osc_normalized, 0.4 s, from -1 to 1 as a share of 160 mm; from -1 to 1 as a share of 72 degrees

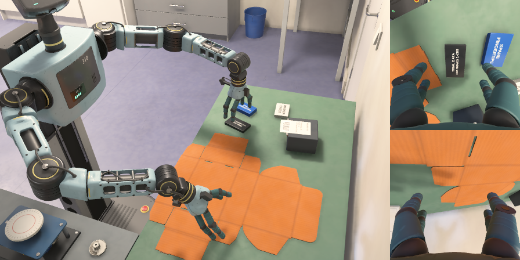R 688 -209 891, 60 24 -76, -14 97 19, 112, tips 19 -66 131, 19 66 131, -19 66 131, -19 -66 131. L 596 308 885, 0 0 -100, 35 94 0, 99, tips 19 57 131, 19 -58 131, -19 -58 131, -19 58 132. Base. Camera 896 -790 1770, -31 69 -65, 93 36 -7

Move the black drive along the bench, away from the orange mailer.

[0.000, 0.000, 0.000, 0.000, 0.000, 0.000, -1.00, 0.000, 0.000, 0.000, 0.000, 0.000, 0.000, 0.000, 0.000, 0.000, 0.000, 0.000, 0.000, -0.002, 0.005, -0.125, 0.000, 0.000, 0.000, -0.38, 0.000, -0.061, 0.001, 0.000, 0.083, 0.002, 0.000, 0.083, 0.002, 0.000, -0.083, 0.002, 0.000, 0.000, 0.000]
